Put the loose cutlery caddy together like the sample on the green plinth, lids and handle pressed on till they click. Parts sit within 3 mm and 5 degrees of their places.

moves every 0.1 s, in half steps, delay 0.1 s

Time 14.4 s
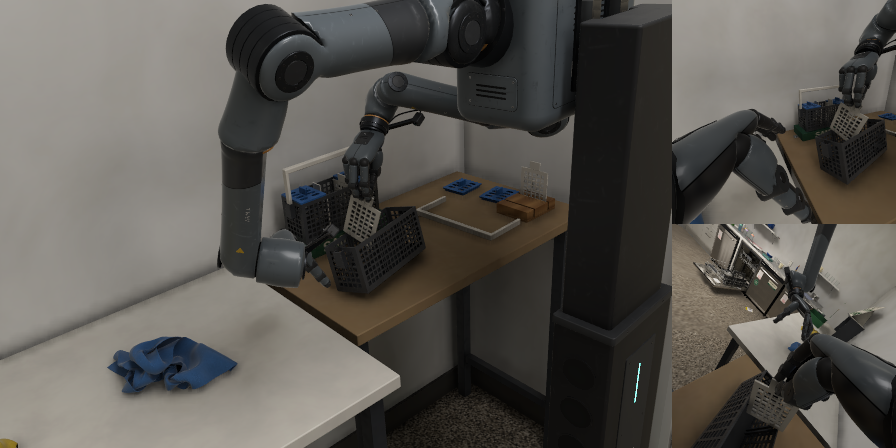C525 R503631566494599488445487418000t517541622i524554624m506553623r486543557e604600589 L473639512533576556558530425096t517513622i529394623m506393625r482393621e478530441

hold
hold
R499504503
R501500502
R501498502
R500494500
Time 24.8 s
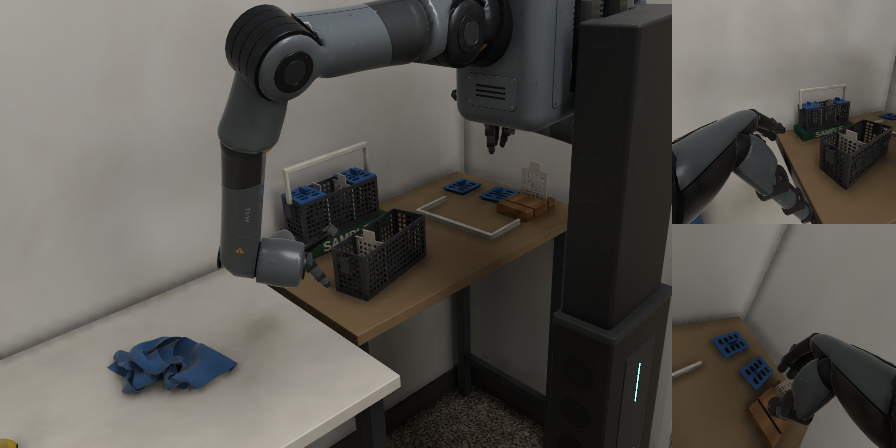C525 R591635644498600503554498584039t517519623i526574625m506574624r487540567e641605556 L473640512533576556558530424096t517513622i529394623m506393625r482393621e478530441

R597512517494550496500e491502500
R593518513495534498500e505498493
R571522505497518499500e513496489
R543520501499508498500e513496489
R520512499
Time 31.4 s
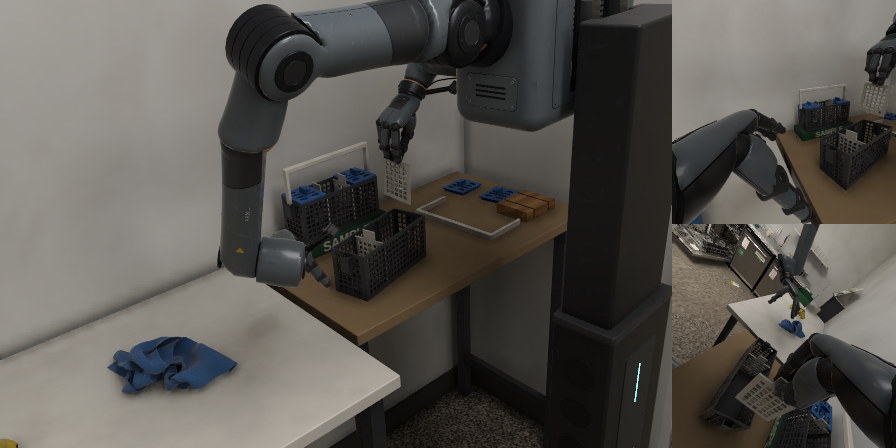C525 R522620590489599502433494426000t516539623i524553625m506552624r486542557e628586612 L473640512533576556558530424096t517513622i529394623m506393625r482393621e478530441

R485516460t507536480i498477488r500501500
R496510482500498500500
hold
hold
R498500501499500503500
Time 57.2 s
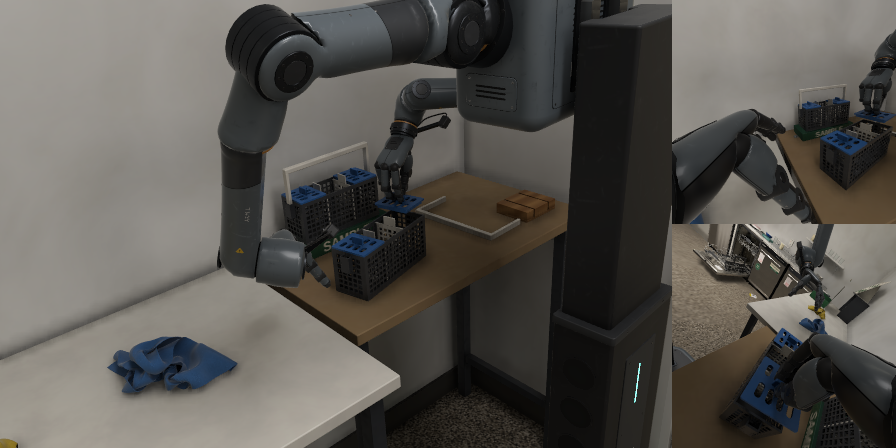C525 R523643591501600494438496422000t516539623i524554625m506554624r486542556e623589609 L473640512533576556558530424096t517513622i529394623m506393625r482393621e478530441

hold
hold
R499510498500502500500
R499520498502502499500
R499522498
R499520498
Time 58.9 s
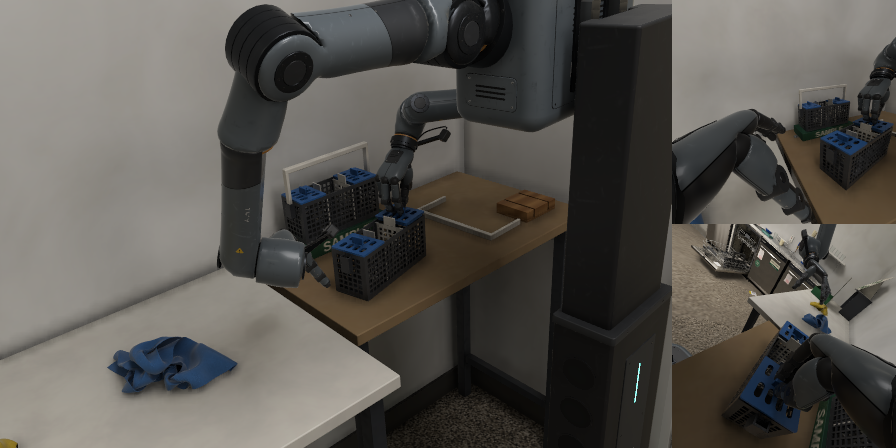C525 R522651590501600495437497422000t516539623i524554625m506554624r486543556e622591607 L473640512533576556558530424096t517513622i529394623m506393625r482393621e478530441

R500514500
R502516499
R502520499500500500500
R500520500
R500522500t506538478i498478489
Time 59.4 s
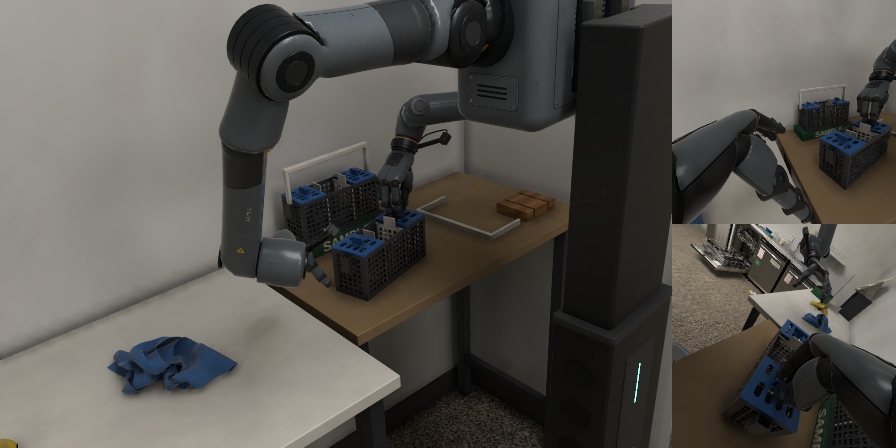C525 R522652590501600496437497422000t517539623i524554625m506554624r486543556e621592606 L473639512533576556558530425096t517513622i529394623m506393625r482393621e478530441

R500524500
hold
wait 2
R503516501
R503508501
R500500500
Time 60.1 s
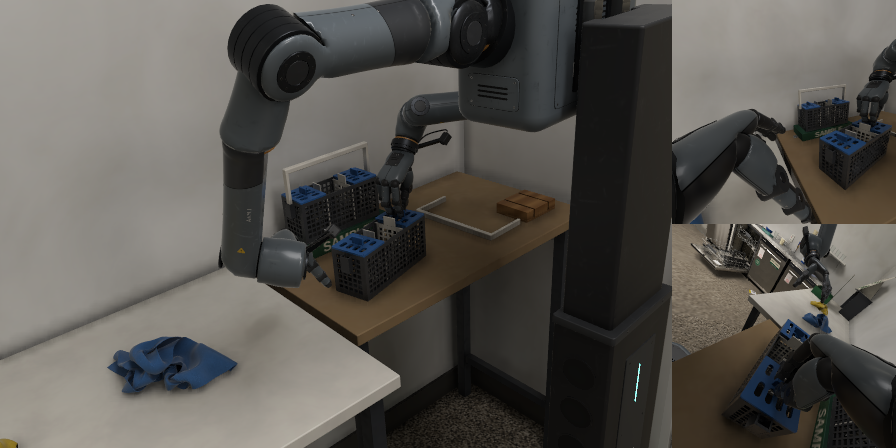C525 R522652590501600496437497422000t516539623i524555625m506554624r486543556e621592606 L473639512533576556558530425096t517513622i529394623m506393625r482393621e478531441

R500494500
hold
hold
hold
hold
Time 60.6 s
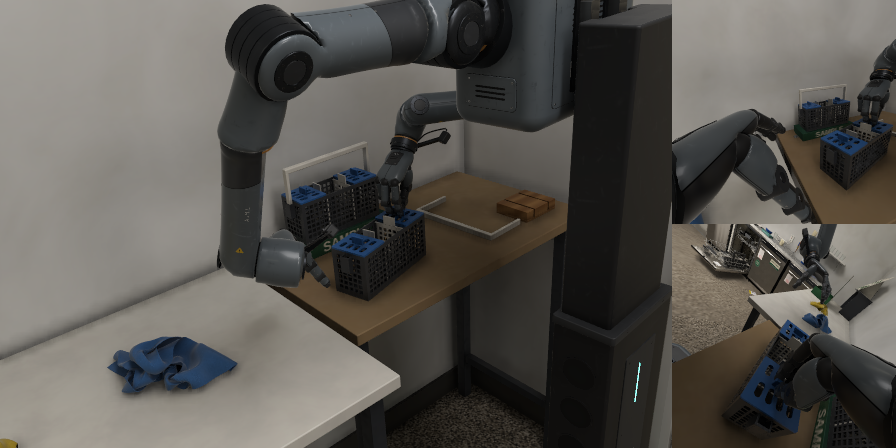C525 R522652590501600495437497422000t516539623i524555625m506554624r486543556e622592606 L473640512533576556558530425096t517513622i529394623m506393625r482393621e478530441

R500498500
hold
hold
hold
R502502499t503520491i499488495m500490495
R500504500t499500500i500499500m500499500
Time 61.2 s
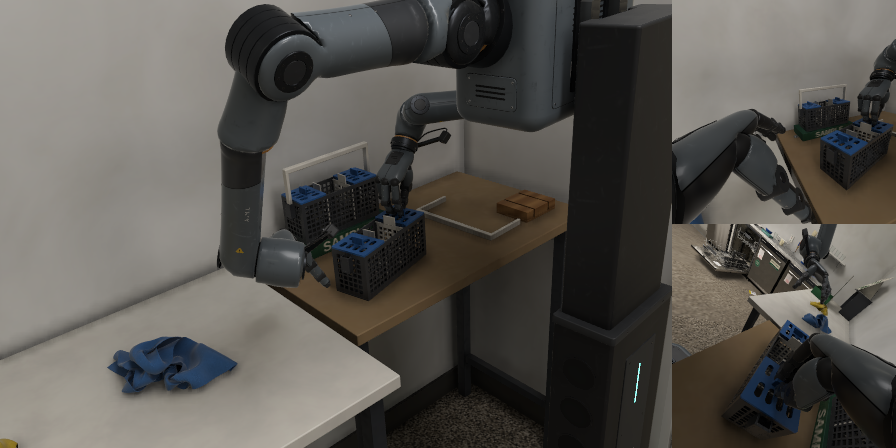C525 R522651590501600495437497422000t516539623i524555625m506554624r486543556e622591606 L473640512533576556558530424096t517513622i529394623m506393625r482393621e478530441

R500504500t500499500i500501500m500501500
R500498500t500499500i500502500m500502500
R500480500t500499500i500502500m500502500
R504460503t500499500i500503500m500503500
R514454515t501493500i501509500m500508500r500498504
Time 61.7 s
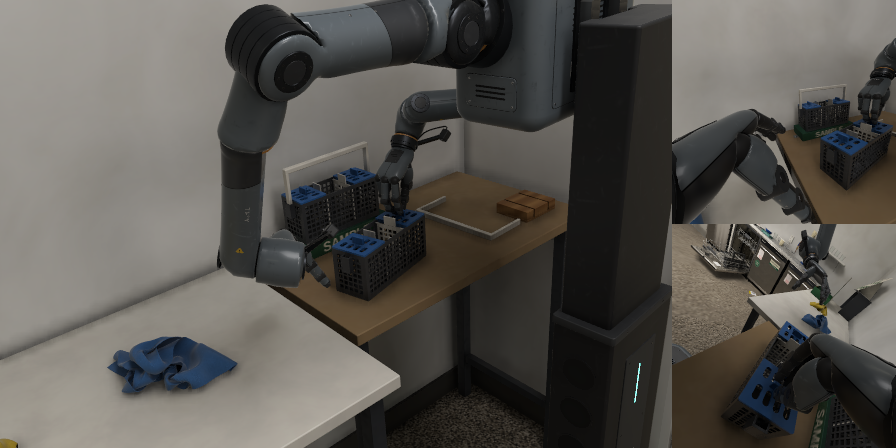C525 R522649590501600495437497422005t516535623i524557625m506557624r486543556e622591607 L473640512533576556558530424096t517513622i529394623m506393625r482393621e478530441

R529462528500502500500t501487500i501513500m500514500r500497506
R551488551502506499500t501483500i502517499m500517500r500497507
R571514572503510501500t500487500m500513500r500499506
R580528581503512501500t500492500i501508500r500500504e570484493
R580536581503514501500r500500503
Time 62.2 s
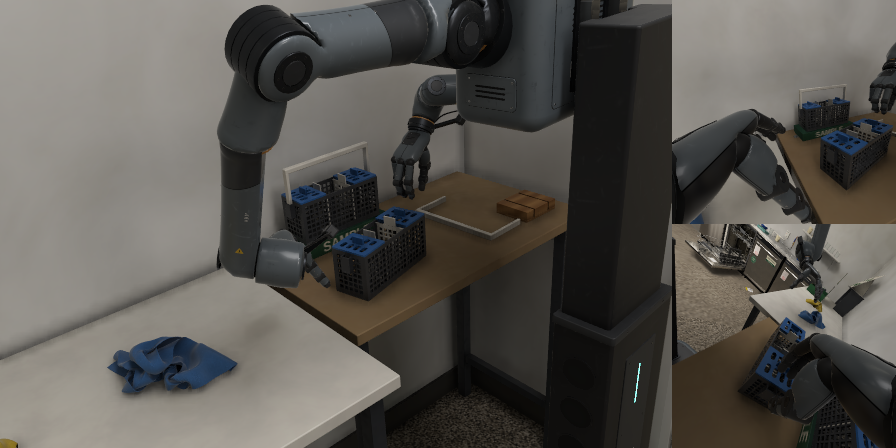C525 R535645604500600497433498426040t517519623i526575624m506575624r487540564e633587610 L473640512533576556558530425096t517513622i529394623m506393625r482393621e478530441

R576542579503514501500
R572546576504514498500r500500501
R564550567504512498500
R553552554502508499500
R534546534502504499500
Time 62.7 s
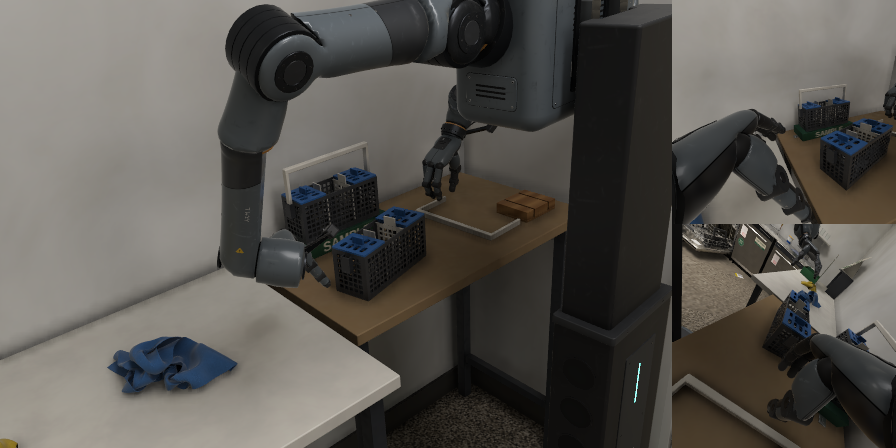C525 R555657624500600499424499435044t517516623i526577625m506577624r487540567e647583607 L473640512533576556558530424096t517513622i529394623m506393625r482393621e478530441

R518536518502502499500
R505518506
R500504500
hold
hold
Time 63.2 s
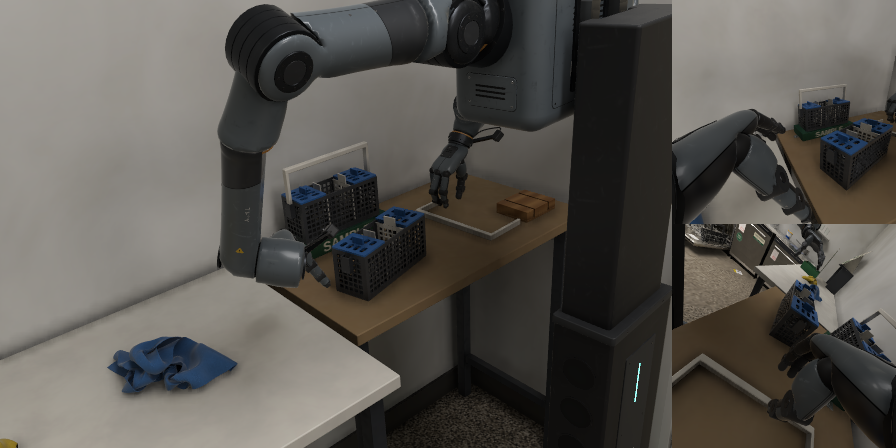C525 R558663628500600500423500436044t517516623i526577625m506577624r487540567e647584606 L473640512533576556558530424096t517513622i529394623m506393625r482393621e478530441

hold
R500518500t500503500i500497500m500498500
R500536500t500505500i499494500m500495500
R500544500
R500544500t500504500i499494500m500496500
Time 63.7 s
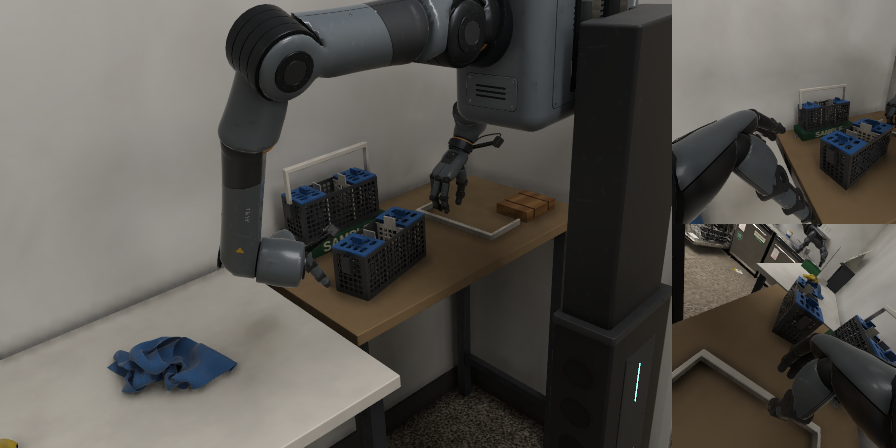C525 R558668628500600500423500436038t517519623i526573625m506574624r487540567e645585606 L473640512533576556558530424096t517513622i529394623m506393625r482393621e478530441

R500542500t500504500i499494500m500496500
R500536500i499494500m500496500
R500530500t500504500i499494499m500496500
R502526499t500504500i499494499m500496500
R499516498t500504500i499495500m500496500
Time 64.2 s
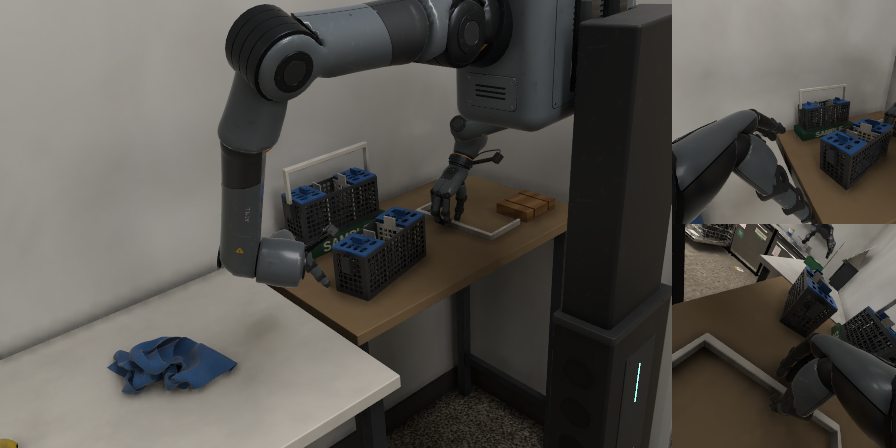C525 R559679628500600500423500436025t517524623i525564624m506568624r487540567e640589604 L473640512533576556558530424096t517513622i529394623m506393625r482393621e478530441

Rt500504500m500496500
Rt500504500i500496500m500496500
Rt500504500i500495500m500496500
Rt500505500i500495500m500496500
R502498499t500505500i500495500m500495500
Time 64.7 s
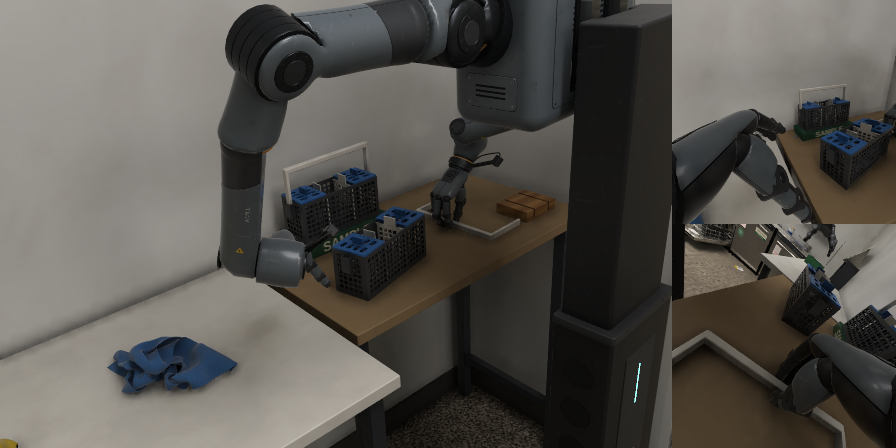C525 R558680628500600500423500436014t517529624i524558625m506562624r487540567e639590604 L473640512533576556558530424096t517513622i529394623m506393625r482393621e478530441

R502488499t500501500i500499500m500495500
R501474502m500495500
R501464502t500503499i500497499m500500499
R500462500t502519494i499490497m500495497r500500499
R500468500t504534486i499483493m500489493r500500497
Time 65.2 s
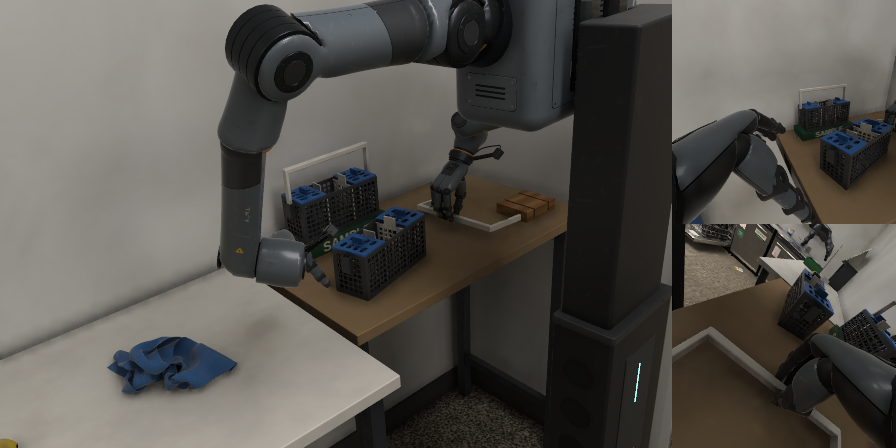C525 R559674628500600500423500436011t517530624i524556625m506557624r487540567e642588604 L473640512533576556558530424096t517513622i529394623m506393625r482393621e478530441

R500478500t506542478i498478489m500482490
Rt506540480i498477489r500500497
R500498500r500500497
Rr500500497
Rt507539480r500500497
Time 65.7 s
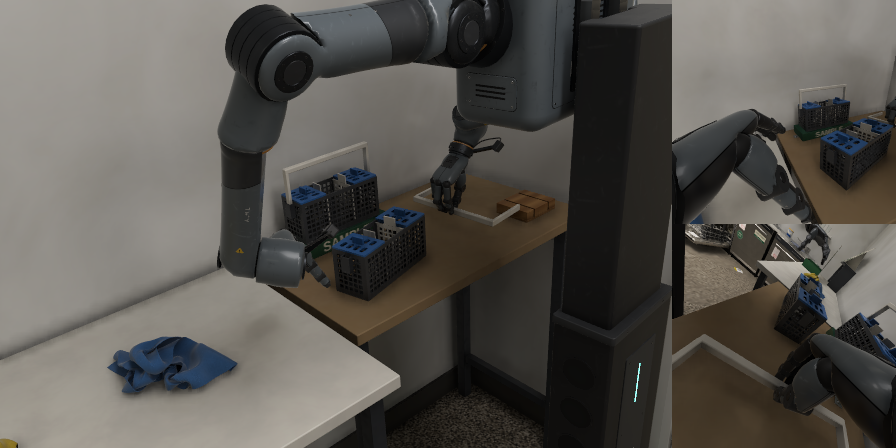C525 R559670628500600500423500436007t515534623i524556625m506557624r487540562e644586605 L473640512533576556558530424096t517513622i529394623m506393625r482393621e478530441

R499494498
R498476492501502502500r500501497
R498456483504506505500
R495434467511516514500
R489422450518528527500t508539480r500501498
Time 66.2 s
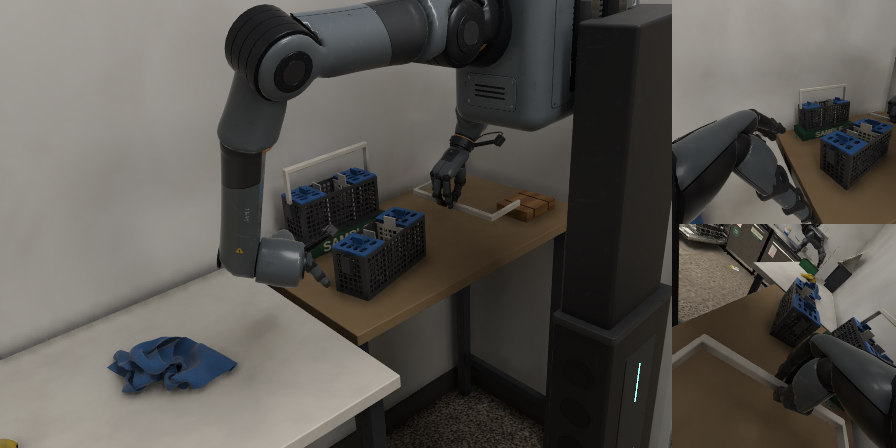C525 R558663626497600503421499439007t516534623i524556625m506557624r487541558e648585604 L473640512533576556558530424096t517513622i529394623m506393625r482393621e478530441

R485424443520538537500
R484430443519542544500
R480434445519542549500
R476436445519542553500e531538327
R472440447515540555500e507534317
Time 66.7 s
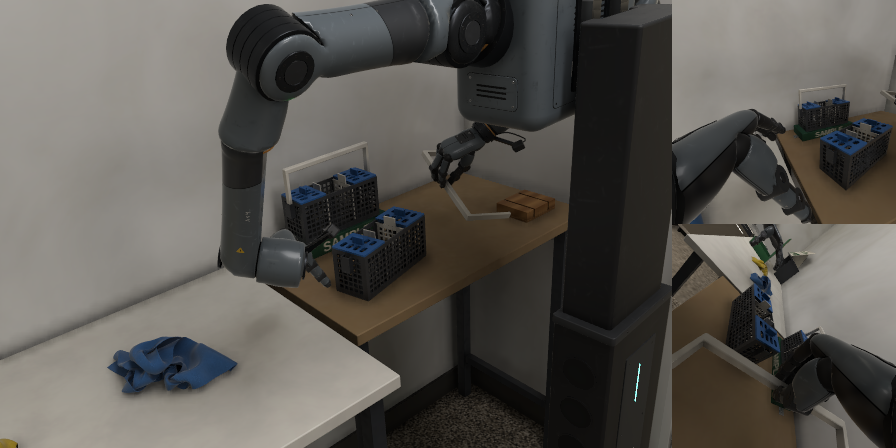C525 R552643610464590526409473467007t516534623i524556625m506557624r487542557e669584580 L473639512533576556558530424096t517513622i529394623m506393625r482393621e478530441

R468444449512538556500
R463450447511534559500
R460454446507532561500
R458460449505528560500
R454466451502524559500
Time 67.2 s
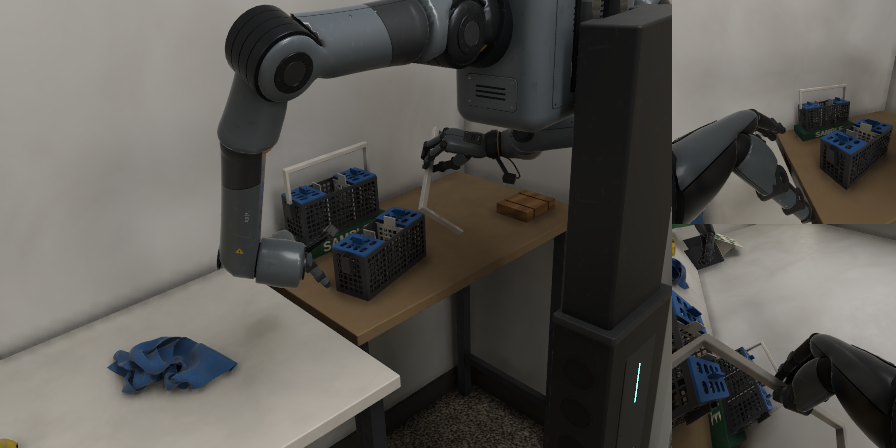C525 R541627596435558549430429491007t516534623i524556625m506557624r487542557e668589543 L473640512533576556558530425096t517513622i529394623m506393625r482393621e478530441

R450472451499518558500
R444476449498516561500
R437480448498512561500
R431484449498508561500
R422494453499504552500i498476488r500501500
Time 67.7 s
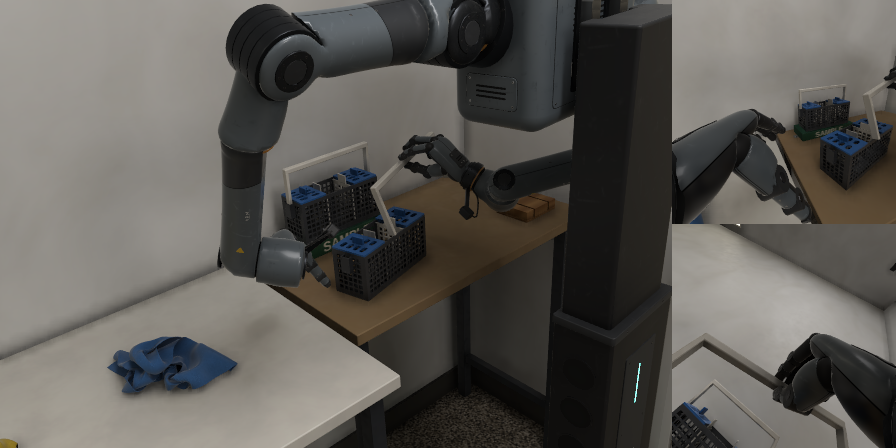C525 R526619582422517560479402500007t516534623i524556625m506557624r487542557e654599545 L473640512533576556558530424096t517513622i529394623m506393625r482393621e478530441

R420504459497502539500
R439512472498500523500
R464518484
R486514494
R499504498500500500500
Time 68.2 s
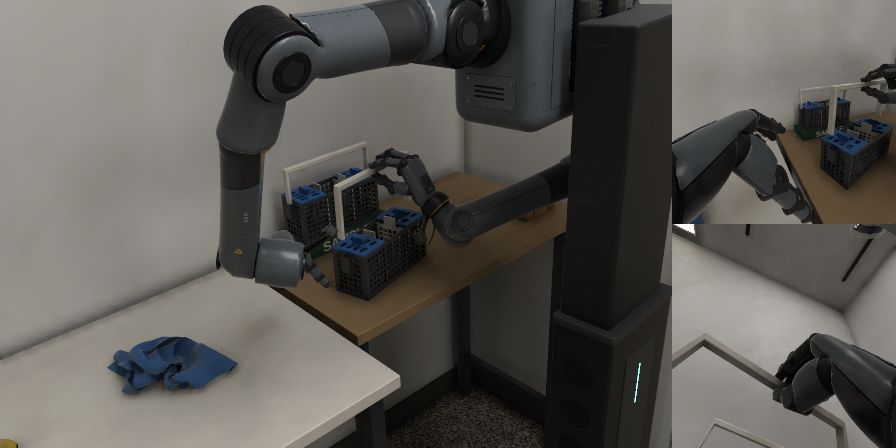C525 R510621574421497561505400502007t516534623i524556625m506557624r486543556e628607548 L472640512533576556558530424096t517513622i529394623m506393625r482393621e478530441

hold
R500500500
hold
hold
hold
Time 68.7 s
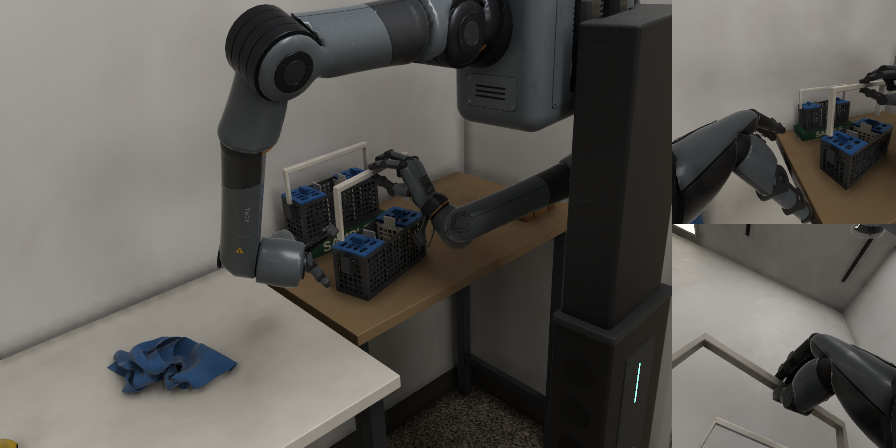C525 R510621573421497561505400501007t516534623i524556625m506557624r486543556e627607548 L473640512533576556558530424096t517513622i529394623m506393625r482393621e478530441

hold
hold
hold
R505508496501498497500
R508518494
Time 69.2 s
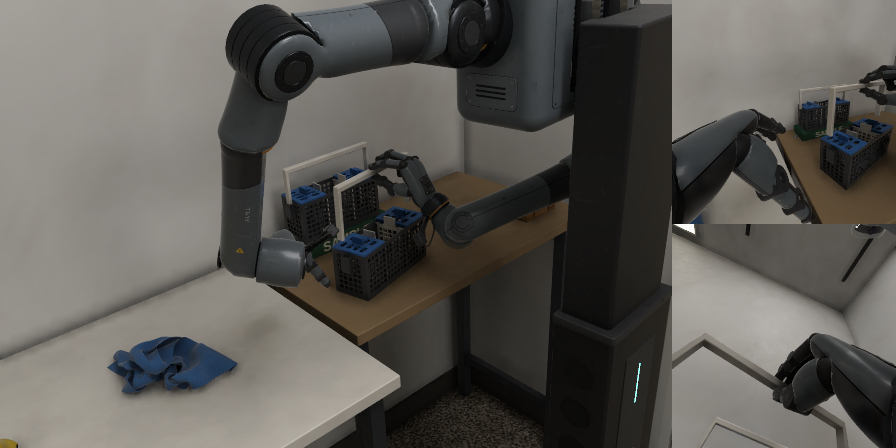C525 R510621573421497561505400501007t516534623i524556625m506557624r486543556e627607548 L473640512533576556558530424096t517513622i529394623m506393625r482393621e478530441

R508518494501498497500
R505514496502498499500
R502508499
hold
hold
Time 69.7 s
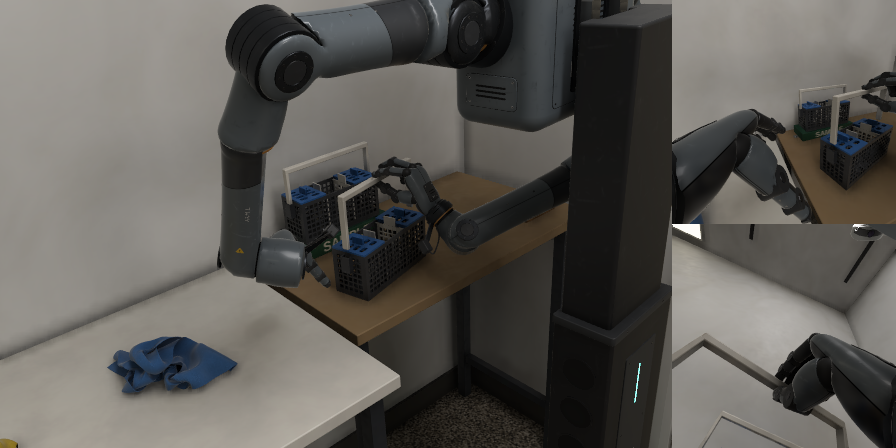C525 R512625572419497559503400500007t516534623i524556625m506557624r486543556e628607549 L473640512533576556558530424096t517513622i529394623m506393625r482393621e478530441

hold
hold
R499508498
R499516498
R500520500
R500520500
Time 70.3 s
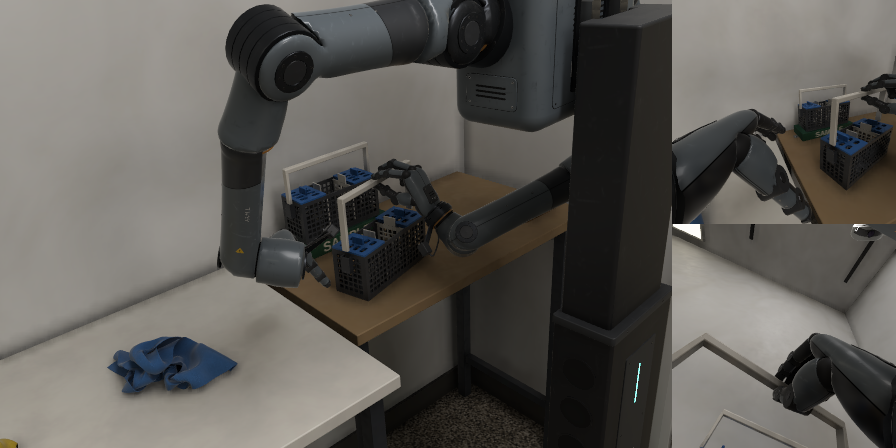C525 R512626572419497559503400500007t516534623i524556625m506557624r486543556e626608549 L473640512533576556558530424096t517513622i529394623m506393625r482393621e478530441

R498520501
R500516500
R500510500
hold
hold
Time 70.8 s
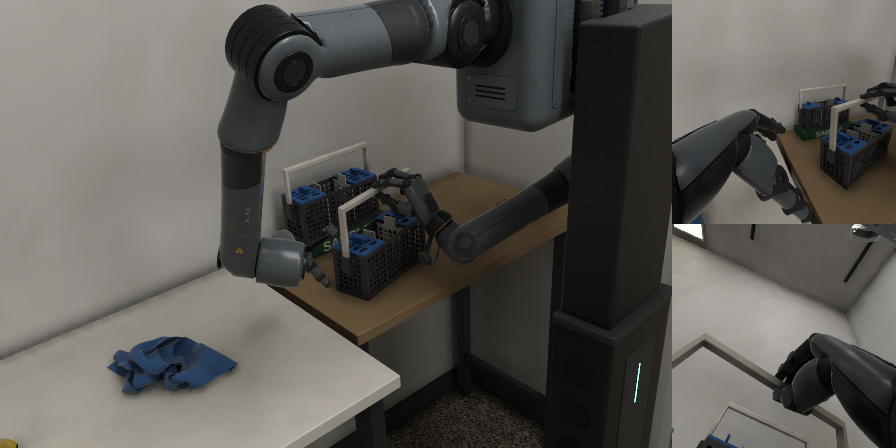C525 R512631572419497559503400500007t516534623i524556625m506557624r486543556e623608549 L473640512533576556558530424096t517513622i529394623m506393625r482393621e478530441

hold
hold
R500512500
R501522502
R500524500
R500522500
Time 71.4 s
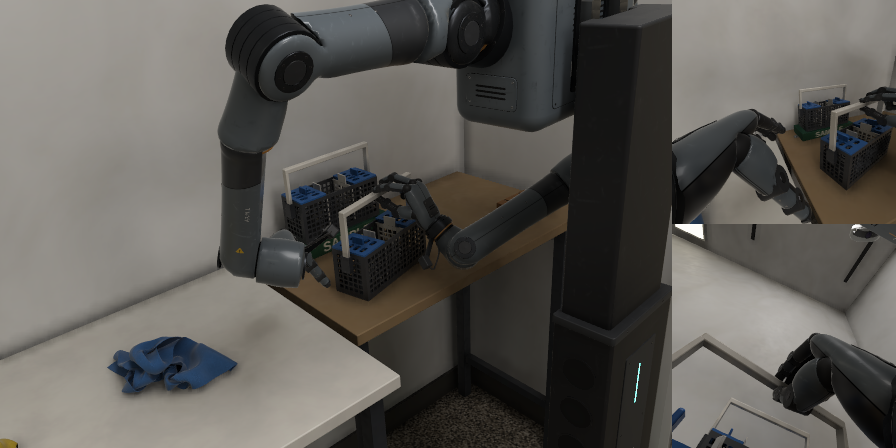C525 R512634572420497559503400500007t516534623i524556625m506557624r486543556e622608550 L473640512533576556558530424096t517513622i529394623m506393625r482393621e478530441

R500518500
R500514500
R500514500t508538480i498475487m500483491
R500518500
R500522500498500496500
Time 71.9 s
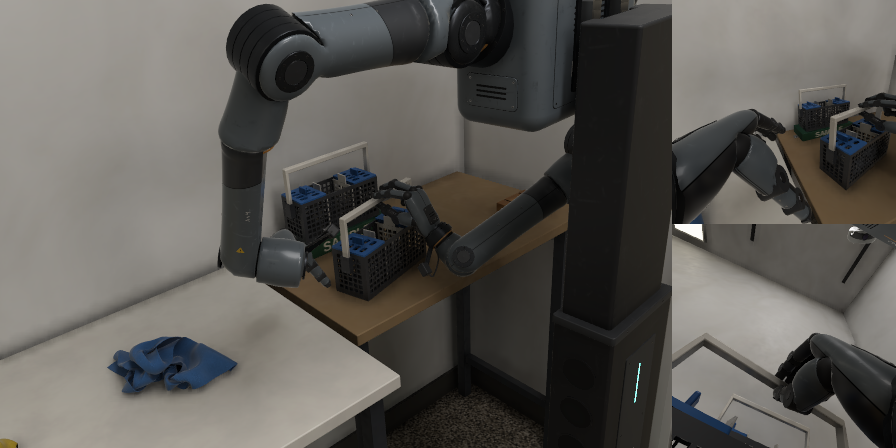C525 R512638572420496559505400500006t516535623i524557625m506558624r486543556e618608550 L473639512533576556558530424096t517513622i529394623m506393625r482393621e478530441

R500524500t508535482i498472486m500480489
R500526500t506536480i498474488
R500526500
R500526500e494502510
R500526500e495502513
